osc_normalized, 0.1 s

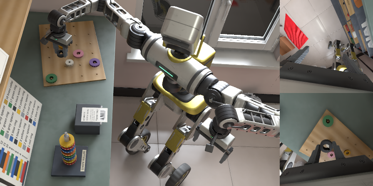R 283 -491 152, 0 -1 -100, 31 -95 1, 39. L 260 338 285, 0 0 -100, 0 -100 0, 110. Base. Camera 917 488 1323, -50 -37 -78, -69 72 9

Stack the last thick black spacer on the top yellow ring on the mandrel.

[0.072, 0.105, 0.033, -0.001, 0.001, -0.115, 1.00, 0.000, 0.000, 0.000, 0.000, 0.000, 0.000, -1.00, 0.000, 0.000, 0.000]
